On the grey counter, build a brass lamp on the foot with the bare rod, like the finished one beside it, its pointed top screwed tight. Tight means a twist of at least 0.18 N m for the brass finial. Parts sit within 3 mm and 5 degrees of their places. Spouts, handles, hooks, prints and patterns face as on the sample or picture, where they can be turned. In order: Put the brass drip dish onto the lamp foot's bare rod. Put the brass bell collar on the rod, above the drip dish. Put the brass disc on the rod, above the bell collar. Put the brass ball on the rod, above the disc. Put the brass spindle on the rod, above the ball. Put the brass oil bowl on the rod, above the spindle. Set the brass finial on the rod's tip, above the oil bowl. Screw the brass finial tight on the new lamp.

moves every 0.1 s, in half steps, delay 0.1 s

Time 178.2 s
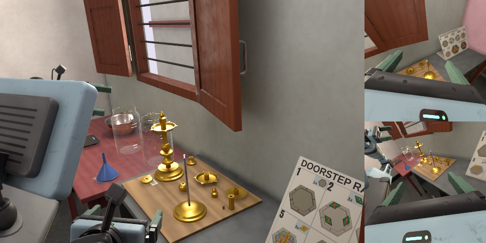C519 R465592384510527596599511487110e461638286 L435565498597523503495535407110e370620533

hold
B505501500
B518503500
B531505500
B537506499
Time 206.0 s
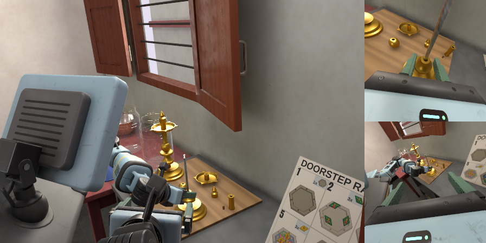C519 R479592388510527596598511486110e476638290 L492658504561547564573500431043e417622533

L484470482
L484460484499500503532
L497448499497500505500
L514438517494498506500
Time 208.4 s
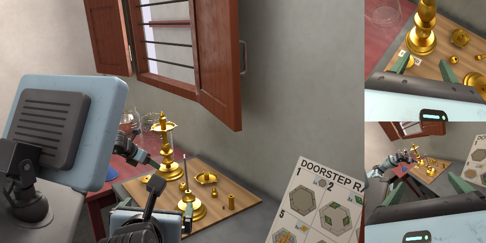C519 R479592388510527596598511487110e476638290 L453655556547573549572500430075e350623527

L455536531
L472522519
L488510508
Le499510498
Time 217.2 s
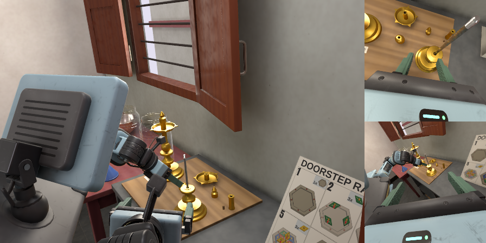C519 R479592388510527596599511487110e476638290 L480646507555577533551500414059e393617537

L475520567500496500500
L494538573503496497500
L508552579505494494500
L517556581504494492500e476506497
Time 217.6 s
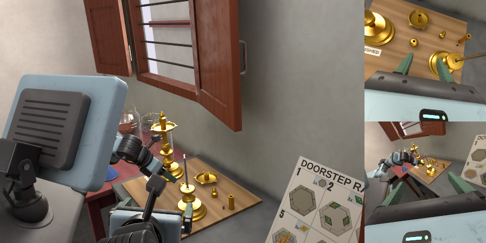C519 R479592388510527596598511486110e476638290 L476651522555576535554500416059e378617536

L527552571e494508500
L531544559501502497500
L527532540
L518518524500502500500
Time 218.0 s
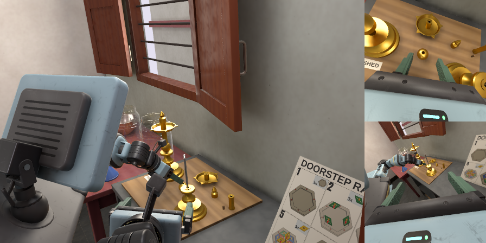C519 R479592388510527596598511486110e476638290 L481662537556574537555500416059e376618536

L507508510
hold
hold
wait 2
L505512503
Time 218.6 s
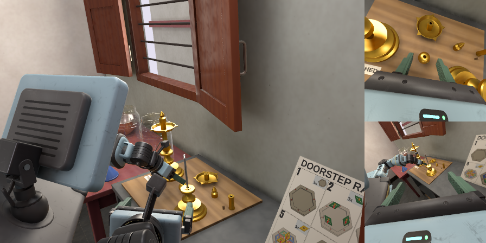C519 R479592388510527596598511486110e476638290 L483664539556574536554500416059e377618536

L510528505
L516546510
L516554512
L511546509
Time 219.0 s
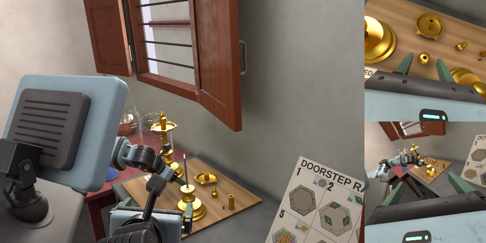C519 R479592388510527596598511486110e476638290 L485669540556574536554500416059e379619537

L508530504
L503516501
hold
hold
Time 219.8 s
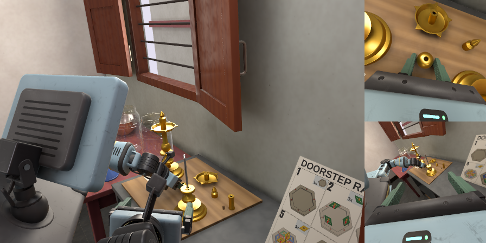C519 R479592388510527596598511486110e476638290 L487676541556575536554500416039e382620537

hold
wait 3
L499490503
L501474502
L503444497
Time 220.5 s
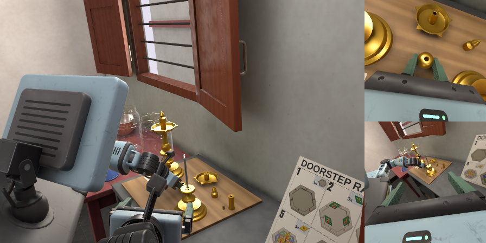C519 R479592388510527596598511486110e476638290 L486675542556575536555500416038e382620537

L503420491
L502406480
L504400472
L506398467502502499500
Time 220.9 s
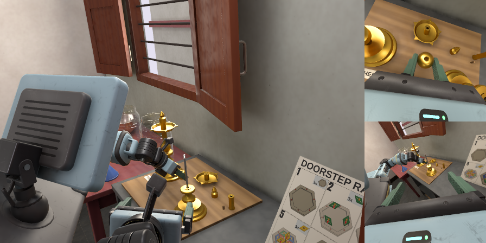C519 R479592388510527596599511486110e476638290 L487658539556575536554500416038e381618537

L507398462
L508402458
L508406451
L510410445
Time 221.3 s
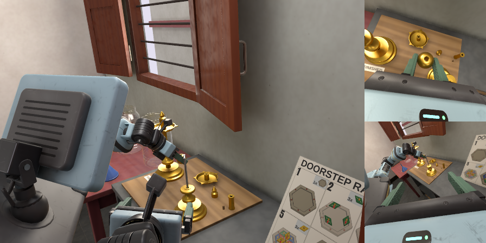C519 R479592388510527596598511486110e476638290 L488637530556575536553500415038e387617537

Re500502500 L510412440499502498500e560476496
L510418438
L510424438
L510444440
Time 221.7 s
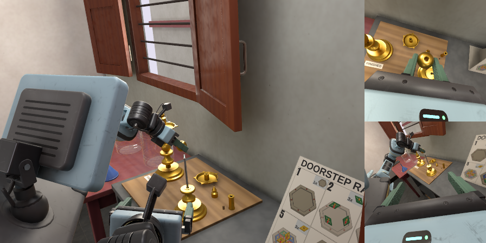C519 R479592388510527596598511486110e476638290 L490619517557574535552500415038e399613537

L509464443500502500500
L508486451
L506504465500502500500
L502516480
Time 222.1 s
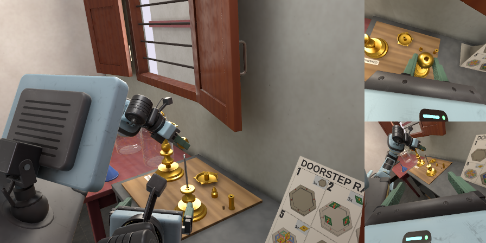C519 R479592388510527596598511486110e476638290 L492612506557574534552500414038e411608534

L501522491
L499514498
hold
hold
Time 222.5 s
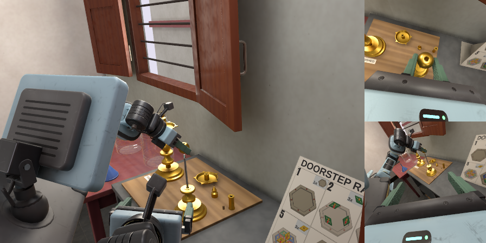C519 R479592388510527596598511486110e476638290 L492616504557574534551500414038e412609534

L500500500
hold
L500508500
L497516499
L497518499
L497516499
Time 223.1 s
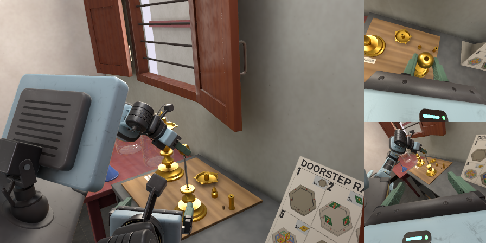C519 R479592388510527596598511486110e476638290 L492618504557575534551500414038e411610534

L500510500
hold
hold
hold
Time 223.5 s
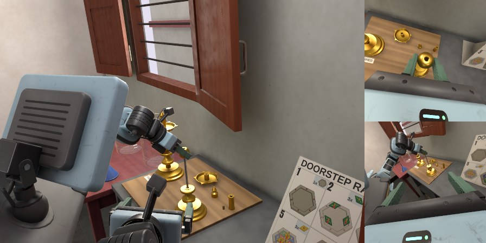C519 R479592388510527596598511486110e476638290 L492620504557575534551500414038e410611534

L500510500
L500526500
L498550501
L500572500
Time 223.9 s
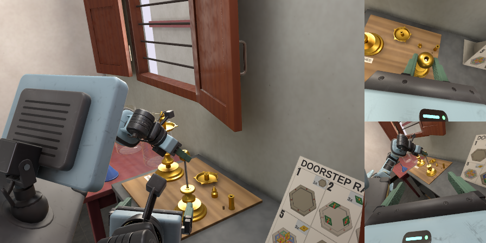C519 R479592388510527596598511486110e476638290 L492624504557574534551500414038e410612535

L500586500
L498590501e475518508
L498582501e480512504
L500564500
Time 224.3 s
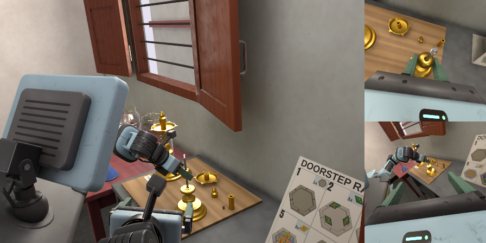C519 R479592388510527596598511486110e476638290 L492643504557574534551500414038e405616536

L500544500
L498524501
L498508501
L500506500500502500500
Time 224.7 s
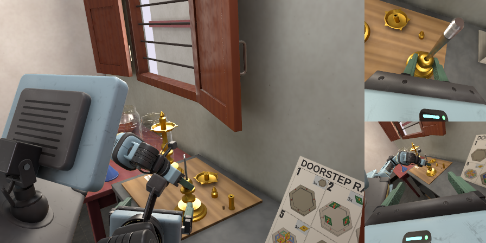C519 R479592388510527596598511486110e476638290 L492650504558574535552500414038e404618536

hold
hold
L500506500501500502521
hold
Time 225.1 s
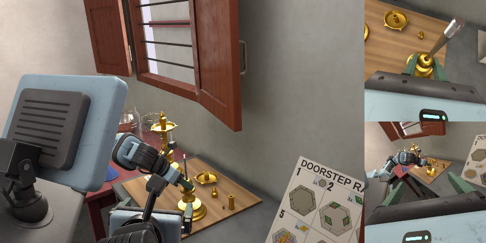C519 R479592388510527596599511486110e476638290 L492650504558574534551500414038e403618536

hold
hold
L497498499
L492490496
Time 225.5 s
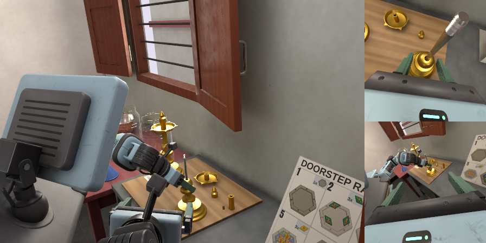C519 R479592388510527596598511486110e476638290 L492651504558574535551500414059e404618536

L487478493
L477462493498504501500
L465448496499512503481
L459444509500522506500
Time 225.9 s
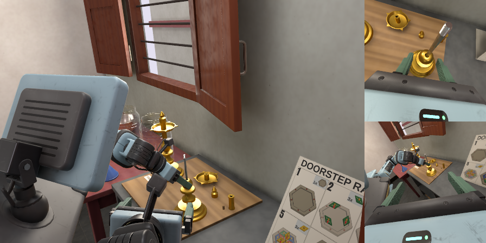C519 R479592388510527596598511486110e476638290 L488645503558575533549500413059e402617537

L459448521500530508500
L466458532499534509500
L478466536498534507500
L498482540497532505500
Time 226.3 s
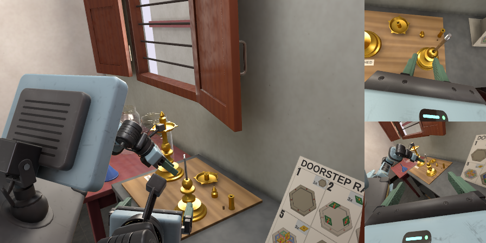C519 R479592388510527596599511487110e476638290 L480635508560578519528502404040e388616537

L519498546499530504500
L542518554501528502500
L560530559501526502500
L569536560498528501500
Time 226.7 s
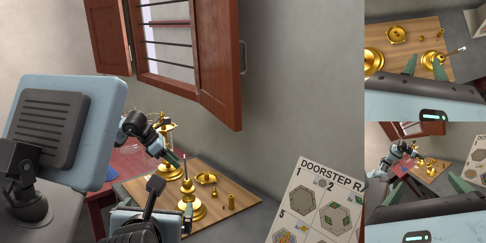C519 R479592388510527596598511486110e476638290 L486636518561579505507502400040e382616537

L574540556498530501500
L577544539500532500500
L579546513500534500500
L578548482499536498500e574504496
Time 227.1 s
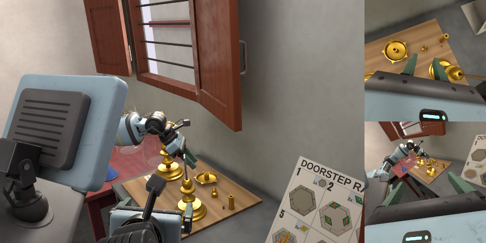C519 R479592388510527596598511486110e476638290 L502644528559580490484500401040e392617537

L576548455499536498500e577504491
L568544435499534498500
L562542424500532500500
L554536426499530498500
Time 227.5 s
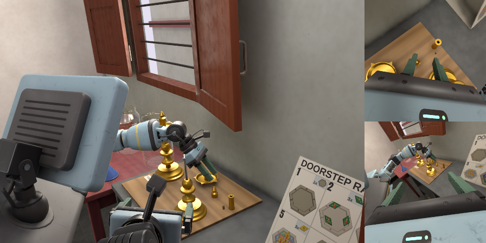C519 R479592388510527596598511486110e476638290 L517654518555579475459500409040e408619535

L547530435499526498500
L532524454500518500500
L520514471500510500500
L508506487
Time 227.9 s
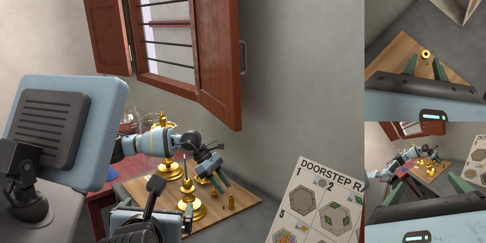C519 R479592388510527596598511486110e476638290 L526660506551579466444500417040e421621531

hold
L500500500
L500500500500502500500
hold
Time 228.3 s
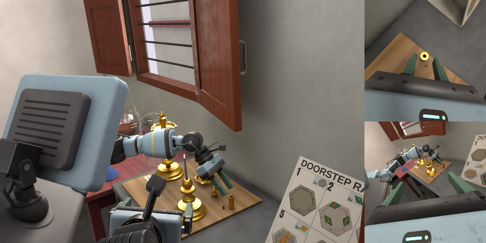C519 R479592388510527596598511486110e476638290 L527660505551579465443500418040e423622531

L500500500500500500500
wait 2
L503512497
L509528495
L514546491
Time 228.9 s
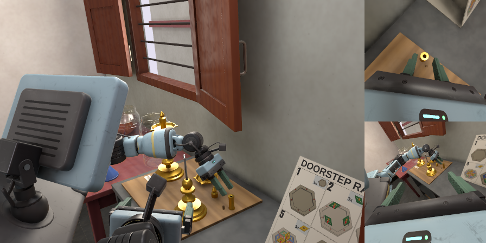C519 R479592388510527596598511486110e476638290 L527661505551579465443500418040e423622531

L517554488
L514548491
L507532496e507504496
L502514499
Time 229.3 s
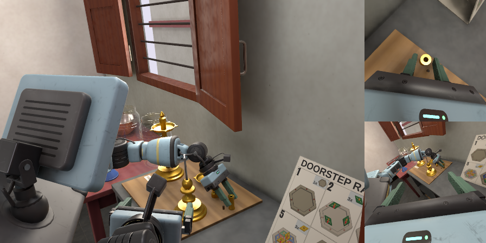C519 R479592388510527596598511486110e476638290 L530671503550579465443500418040e426626529

hold
hold
L500500500500500500469
hold
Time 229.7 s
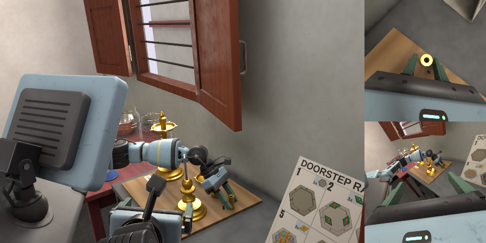C519 R479592388510527596598511486110e476638290 L531673502550579465443500418040e426626529

hold
hold
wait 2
L500488500
L500474500
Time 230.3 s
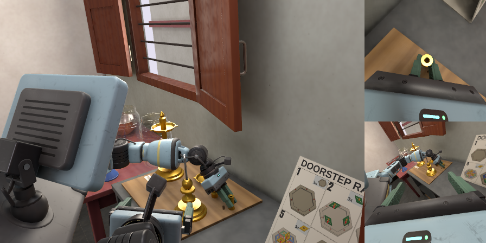C519 R479592388510527596598511486110e476638290 L531673502550579465443500418019e426626529

L497452505500498500500
L490440514500496500500
L474436531500490500500
L461438548500484500500
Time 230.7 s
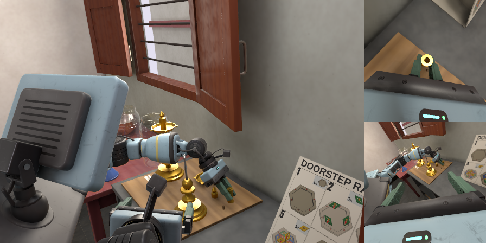C519 R479592388510527596598511486110e476638290 L530664504551579466444500417019e425623530

L452434559500480500500
L450430560500480500500
L450420549500476500500
L453412536500472500500
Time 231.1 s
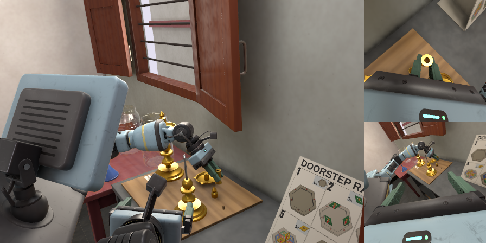C519 R479592388510527596599511487110e476638290 L520650515555579473456500410019e414618534

L457406516500470500500
L463402497500468500500
L470402478500468500500
L473404469500468500500e509470495
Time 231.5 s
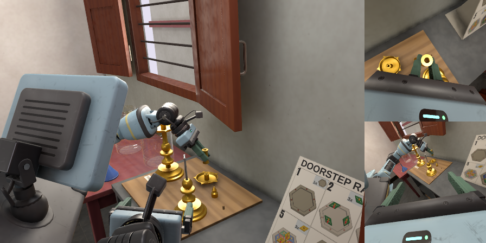C519 R479592388510527596599511487110e476638290 L510630519560579486477500403019e406614536

L469416462500468500500e511468494
L460432458500468500500
L448456455500468500500
L444474457500470500500
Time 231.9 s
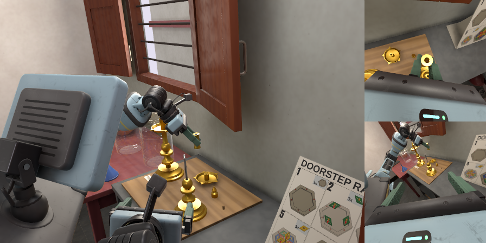C519 R479592388510527596598511487110e476638290 L503613511562579500501500400019e407609535

L454492466500478500500
L468504477501486502500
L484514488
L494520495
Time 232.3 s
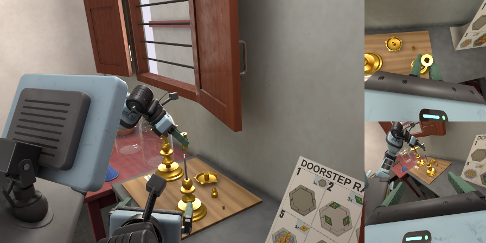C519 R479592388510527596599511487110e476638290 L493610504561579511518500402019e406607535

L497516499498500501500
hold
hold
hold
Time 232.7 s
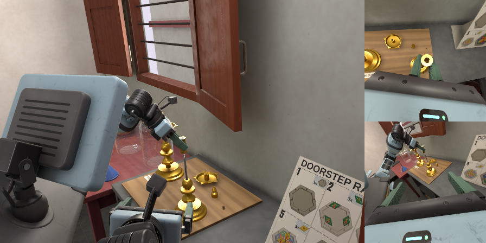C519 R479592388510527596598511486110e476638290 L492613503560579511519500402018e405608535

L503508501
L503516501
L501520502
L500518500
L499512498
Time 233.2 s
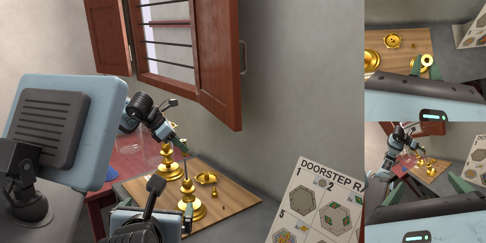C519 R479592388510527596598511486110e476638290 L492616504560579511519500402018e404609536

hold
hold
hold
L500512500
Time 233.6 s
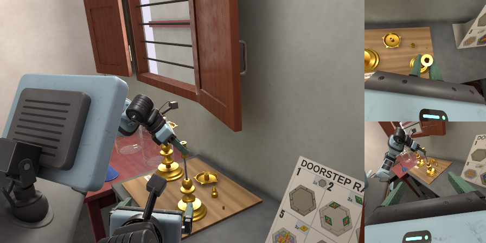C519 R479592388510527596598511486110e476638290 L492617503560579511519500402018e403610536

L500528500
L500556500
L498576501
L500580500
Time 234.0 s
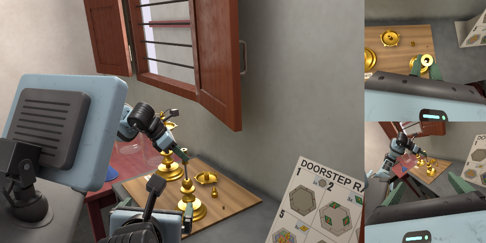C519 R479592388510527596598511486110e476638290 L493626503560579512519500402019e401612536

L500570500
L500548500
L498528501
L498512501
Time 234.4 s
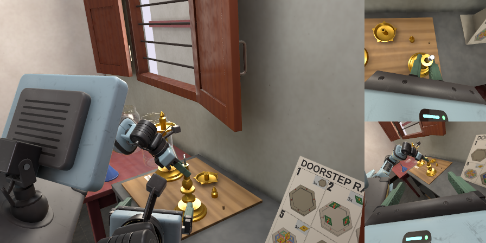C519 R479592388510527596598511486110e476638290 L493639504560579512519500402018e397615537

hold
L500502500500500500500
hold
L500504500500500500522
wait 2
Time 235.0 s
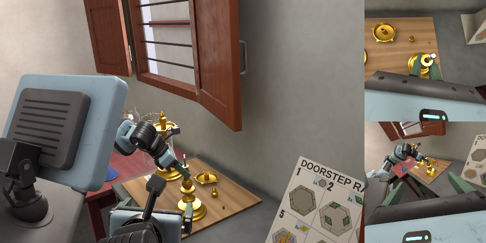C519 R479592388510527596599511486110e476638290 L492639504561578512519500402020e396616537

hold
L498496501
L494486500
L485476498
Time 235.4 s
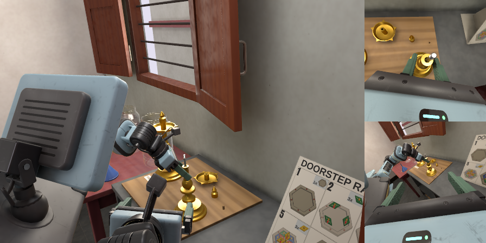C519 R479592388510527596598511486110e476638290 L492640504561579512519500402040e396616537

L471470494499498503500
L456472493497494505500
L449486497498488507500
L449506505496482508500
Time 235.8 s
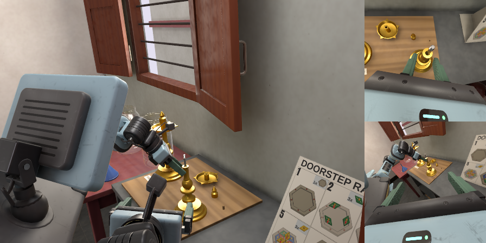C519 R479592388510527596598511486110e476638290 L486634503559580512521499402040e394615537

L468518525497480505500
L489522545499480503500
L506530572502478499500
L515534594503474497500
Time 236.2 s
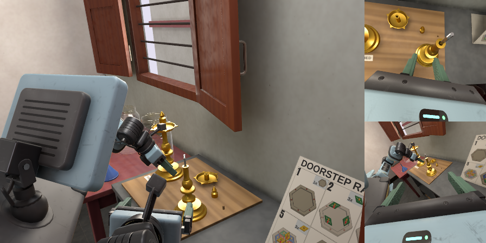C519 R479592388510527596599511486110e476638290 L479637508554582518534499406040e388616537

L522538602503472495500
L527540605503470495500
L539542599503470497500
L552544591503470497500
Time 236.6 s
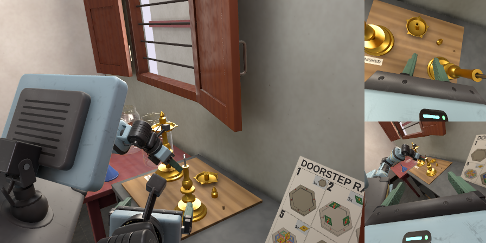C519 R479592388510527596598511486110e476638290 L483645529551580531553499415040e385617537

L566546578502470499500
Re500498500 L575544566501472502500e585500496
L578540555501474502500e589498491
L573532546500476500500e588498487
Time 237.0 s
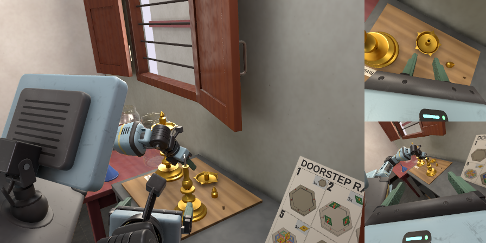C519 R479592388510527596598511486110e476638290 L496655546543580541570500428040e398618537

L556528531498484501500
L538514520500490500500
L517506507
hold
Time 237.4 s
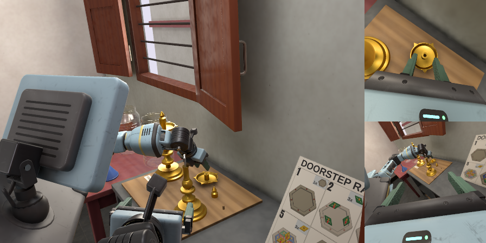C519 R479592388510527596598511486110e476638290 L508660554536581546579500438040e412618535

L500500500500500500500
hold
hold
hold
L503512503
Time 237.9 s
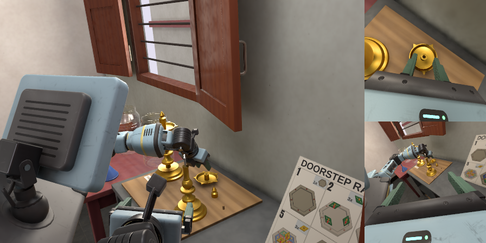C519 R479592388510527596598511486110e476638290 L509661554536581547579500439040e412618534

L506526506
L508546512
L509556516
L506548513
